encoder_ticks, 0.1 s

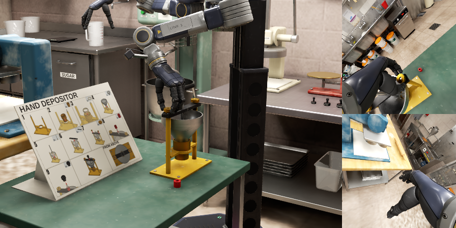R joints 61 96 -62 108 77 -89 45, 483 -238 1197, 0 0 -100, 100 0 0, 96, tips 15 -12 123, 21 106 124, 4 106 125, -13 107 122, -28 104 102. L joints 74 97 -107 94 74 -103 143, 363 496 1009, 0 0 -100, 56 -83 0, 29, tips 15 -25 124, 24 -69 125, 6 -69 125, -10 -41 65, -22 -39 59. Torso joints 644. Base. Camera 764 2041 1419, -25 -93 -26, -97 26 0
2743,3135,1343,3275,2920,1031,2565,96,15,-12,123,21,106,124,4,106,125,-13,107,122,-28,104,102,2885,3151,836,3115,2886,875,3675,29,15,-25,124,24,-69,125,6,-69,125,-10,-41,65,-22,-39,59,644,0,0,2048

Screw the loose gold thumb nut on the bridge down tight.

2743,3135,1343,3277,2920,1031,2566,96,15,-12,123,21,106,124,4,106,125,-13,107,122,-28,104,102,2860,3164,817,3072,2946,867,3734,27,15,-24,124,24,-66,125,6,-65,125,-10,-41,66,-21,-39,60,645,0,0,2048
